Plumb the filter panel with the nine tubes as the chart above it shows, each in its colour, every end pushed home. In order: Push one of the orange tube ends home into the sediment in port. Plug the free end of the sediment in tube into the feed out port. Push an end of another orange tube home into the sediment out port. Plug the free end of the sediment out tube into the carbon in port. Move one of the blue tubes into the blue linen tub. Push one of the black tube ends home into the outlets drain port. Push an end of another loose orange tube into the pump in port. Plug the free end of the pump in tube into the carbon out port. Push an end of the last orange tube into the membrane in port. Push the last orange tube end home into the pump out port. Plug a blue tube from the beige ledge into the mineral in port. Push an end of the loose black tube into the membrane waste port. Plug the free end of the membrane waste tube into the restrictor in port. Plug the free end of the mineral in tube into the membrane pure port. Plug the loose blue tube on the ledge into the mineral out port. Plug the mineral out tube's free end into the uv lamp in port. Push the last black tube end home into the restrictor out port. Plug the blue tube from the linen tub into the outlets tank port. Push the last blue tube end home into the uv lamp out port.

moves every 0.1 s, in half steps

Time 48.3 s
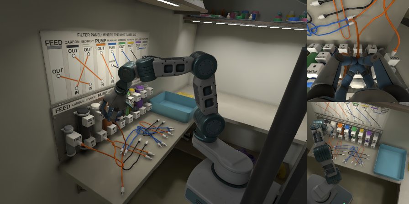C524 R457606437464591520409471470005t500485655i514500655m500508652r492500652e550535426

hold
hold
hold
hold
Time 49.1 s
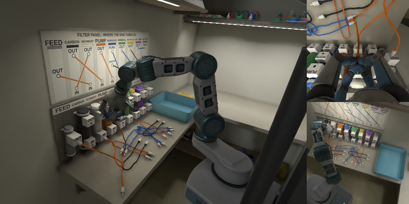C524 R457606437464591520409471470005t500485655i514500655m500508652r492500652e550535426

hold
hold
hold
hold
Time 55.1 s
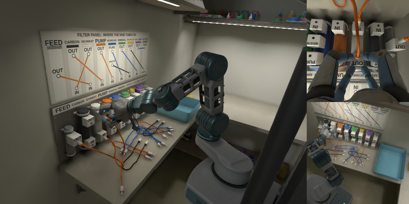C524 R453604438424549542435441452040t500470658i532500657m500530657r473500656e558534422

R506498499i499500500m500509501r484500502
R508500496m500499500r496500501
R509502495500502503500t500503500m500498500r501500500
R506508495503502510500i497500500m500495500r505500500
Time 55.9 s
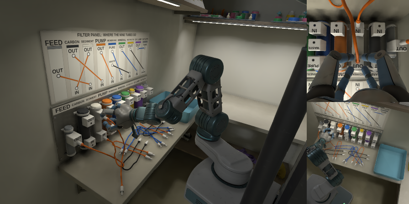C524 R455608437420537547442435452036t500473658i528500657m500528657r471500658e553537417

Rt500500499i499500500m500499500r503500500
R500502500t500499500
R500500500502500501500t500499501
hold
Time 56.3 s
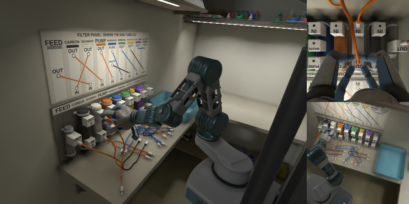C524 R455608437419534548443434451036t500473658i527500657m500527657r473500657e551538415

hold
hold
R502496501m500499500r501500500
R502494501499502502500t500501499
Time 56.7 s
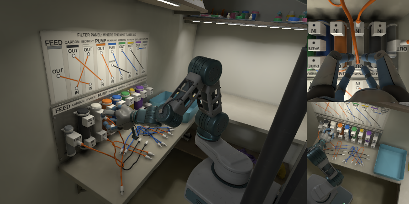C524 R455608437419534548443434451035t500473658i527500657m500527657r473500657e551538415

hold
R500498500t500501500
hold
Rt500511500i489500500m500489500r511500500
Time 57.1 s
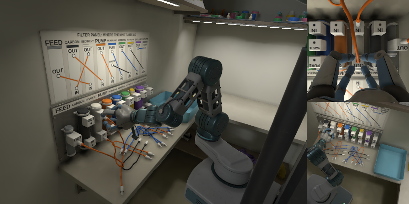C524 R455608437419534548443433452033t500474658i527500657m500526657r474500657e551538415

Rt500504498i493500498m500493497r507500497
Rt500516492i475500488m500475487r526500487
Rt500504500i496500500m500496500r504500500
Rt500495502i504500502m500502503r498500503
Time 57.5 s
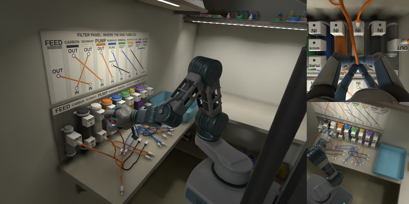C524 R455608437419534548443433452011t500483656i518500656m500512654r488500654e551538415

Rt500498501i499500500m500505503r496500503
Rt500514491i475500485m500481487r520500487
Rt500530481i458500468m500462469r539500469
Rt500530480i457500464m500461467r539500466
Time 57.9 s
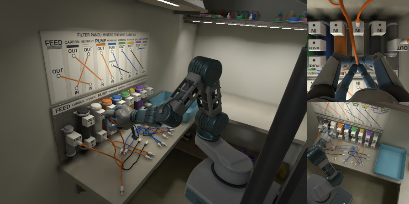C524 R455608437419534548443433452004t500484654i515500655m500507650r491500653e551538415

Rt500524485i464500472m500474480r530500476
Rt500522487i466500475m500476482r528500478
Rr528500478
R498500503502500501500
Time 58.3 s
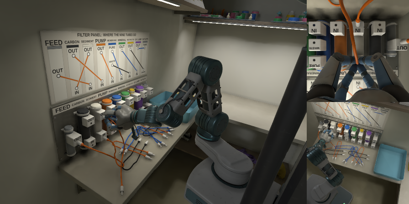C524 R455608437419534548443433452004t500484655i515500655m500508651r490500653e551538415

R491500508505500506500t500525483i462500469m500471476r533500472
R486502512507500511500t500528480i458500464m500467471r537500467
R482504516507500513500t500531477i455500459m500464466r540500461
R481506518507500513500
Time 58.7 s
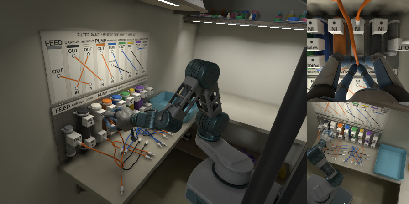C524 R455608437417526549448432448004t500485654i515500655m500507651r491500653e548540412

R481504521509500515500
R478504521
R477502523502502504500
R475502526497502498500
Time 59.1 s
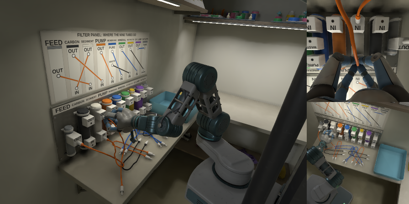C524 R455608437416522549451431446004t500485654i515500655m500507651r491500653e545543409

R474502528495502491500
R472502526495502491500
hold
hold
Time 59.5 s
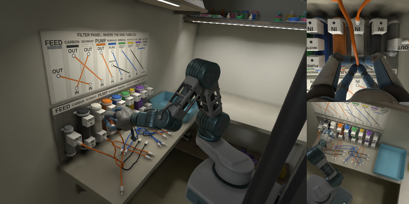C524 R454608437417528548447432449003t500484654i515500655m500507650r491500653e548540413

hold
R477504523
R482504519500502500500
R487502513
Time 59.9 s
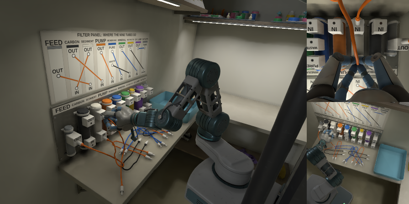C524 R455608437417529548447432449003t500485654i515500655m500507651r491500653e548540413

R495502506500500500500t500530478i456500459m500465467r539500462
R499502504t500521486i466500473m500475480r528500476
R500500503t500502498i491500494m500500499r503500496
R502500501t500488503i512500502m500520506r483500504
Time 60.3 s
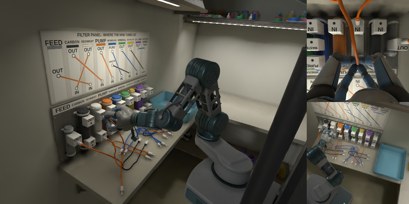C524 R455608437417529548447432449007t500483654i516500655m500509651r489500653e549539413

Rt500485504i516500503m500522507r481500505
R506500499t500485503i517500503m500519506r483500504
R506500495t500494502i509500502
R511498493t500499500i502500500
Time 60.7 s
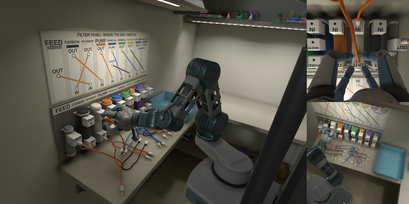C524 R456608437417528548447432449041t500469658i531500658m500529657r471500657e549539413

R513496493t500502500
R516488492
R517480488501500498500
R518474484503498492500
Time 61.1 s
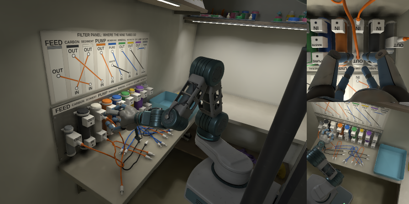C524 R459605435417529548446433448040t500470658i530500657m500529657r471500657e553538413

R519474479507494485500t500506500i495500500m500495500r504500500
R516478472511490473500
R516484467517484462500t500506500m500495500r504500500
R513488460519480456500t500504500i495500500m500495500r504500500
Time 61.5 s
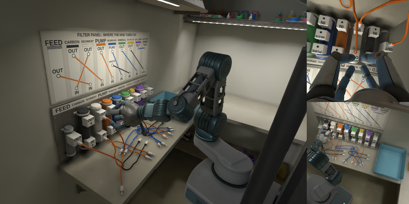C524 R463601428421542544439451438029t500477658i526500657m500525657r474500657e561533419

R513492460517476455500t500501500i499500500m500499500r501500500
R513492460517472455500t500509496i487500495m500487495r512500495
R513492460517470455500t500501500i498500500m500499500r503500500
R513492460516468457500t500507497i490500496m500490496r510500496
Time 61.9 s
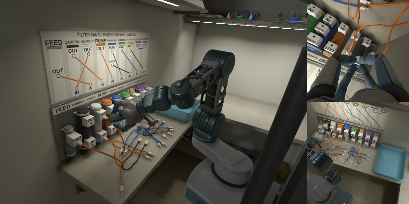C524 R467600419430562536442480421017t500482656i519500656m500518656r481500655e566531424

R513494460515466458500t500496501i503500502m500504502r497500502
R513496460513464460500t500497501i503500502r497500502
R513496460512462461500t500499502i502500503m500502503r499500503
R513498460511460463500t500508497i489500495m500489495r510500495
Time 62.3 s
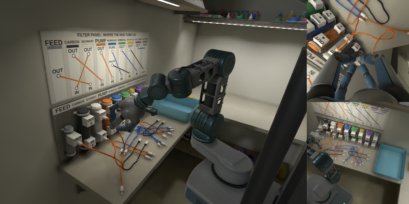C524 R470599410442578525464503407020t500481657i520500657m500519657r481500657e566531425

R513498460508460463500t500502500i498500500m500498500r502500500
R514498460506458466500t500511494i482500490m500482490r518500490
R514498460503456467500t500497502i504500502m500504502r496500502
R512500461502454468500t500506497i490500495m500490495r509500495
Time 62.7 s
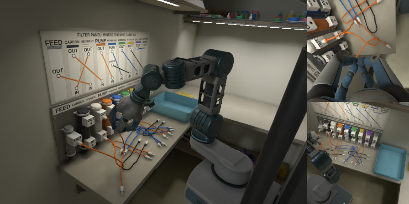C524 R473599401458590512496512401007t500486655i512500654m500512654r488500654e564531423

R512504461501452470500t500495503i507500504m500507504r493500504
R513522460498452473500t500496502
R513544460495452474500
R515570461492452474500
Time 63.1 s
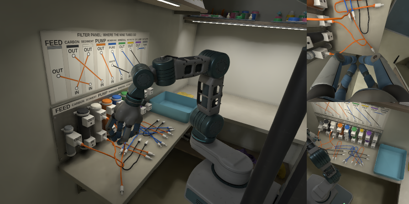C524 R477606392475597499534508406016t500482657i517500657m500517657r483500657e559532421

R512590461490452477500
R514600463488450480500
R515604461485450481500
R515602461484452482500
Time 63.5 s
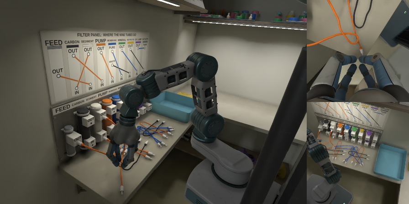C524 R480627383493599485565493425017t500482657i518500657m500518658r482500657e548535419

R513594464484456485500
R511572473486468489500
R506548482489480494500
R505522491494490498500
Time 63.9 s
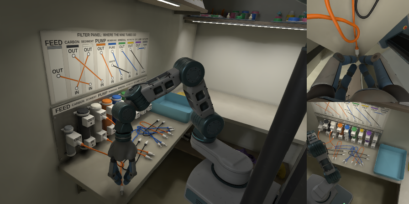C524 R482640378504597477579483441017t500482657i518500657m500518658r482500657e536540417

hold
R500500500
hold
hold
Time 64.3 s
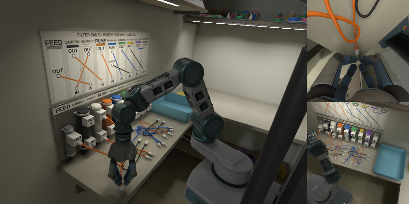C524 R482641378504597476579482442017t500482657i518500657m500518658r482500657e536541417

R498510503493500499500t500497500i503500500m500503500r497500500
R498520506486498499500
R497532508478496498500
R497538508477496497500
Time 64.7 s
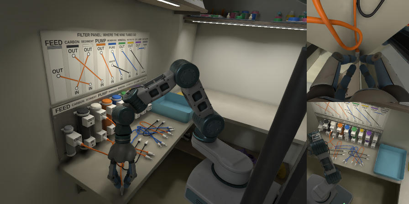C524 R482645379506594466580475446022t500479657i520500657m500521658r480500657e533543420

R496540505481498498500
R498534503488500499500
R500522500494500501500
R499512502
